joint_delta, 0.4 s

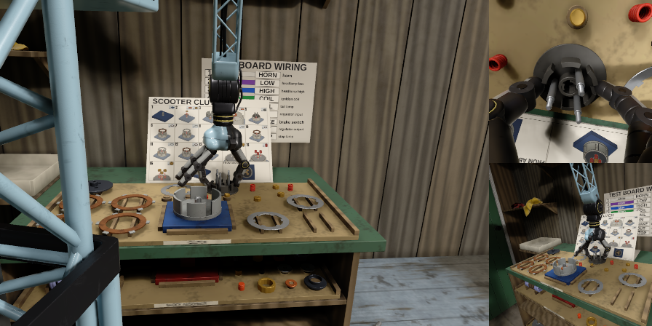R joints 14 74 10 86 -28 21 -102, 744 -78 42, 0 0 -100, -45 89 0, 65, tips 0 -46 176, 30 125 157, 0 42 178, -30 125 157. Torso joints 800. Camera -281 -303 405, 95 15 -28, 16 -99 4

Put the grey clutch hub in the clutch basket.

R500500500500500500500481t500514498i500493506m500480496r500493506
